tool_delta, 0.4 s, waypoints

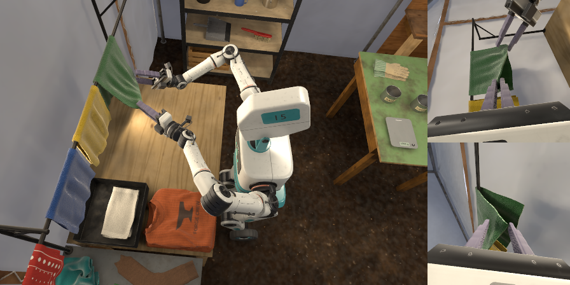R -309 1059 877, -77 -55 -33, -59 81 4, 56. L -251 1016 684, -78 3 63, 4 100 0, 10. Base. Camera 2304, 5 89 45, 100 -6 0

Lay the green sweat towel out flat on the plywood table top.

R501502499501501501474 L500500500500500500499 B500500500
